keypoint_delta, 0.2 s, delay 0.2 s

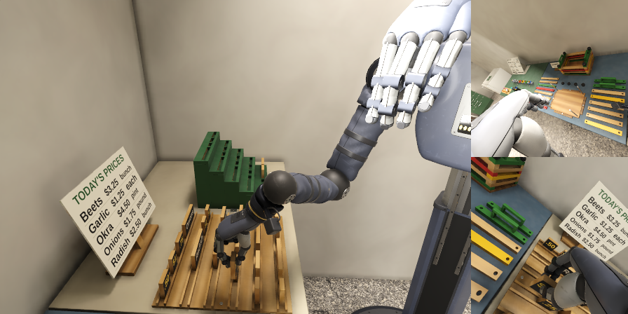R -21 512 531, -1 100 0, -100 -1 8, 7, tips 15 36 125, 24 58 125, 7 58 126, -9 40 60, -21 39 54. L 202 97 361, 0 100 0, 72 0 69, 96, tips 15 12 123, 21 -106 124, 4 -106 125, -13 -107 122, -28 -104 102. Base. Camera 633, -1 41 91, 100 3 0

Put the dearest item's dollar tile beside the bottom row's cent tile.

R519474586495500501509501500t502516495i499493498m499492497r500501498l500501498 L500500501 B500500500
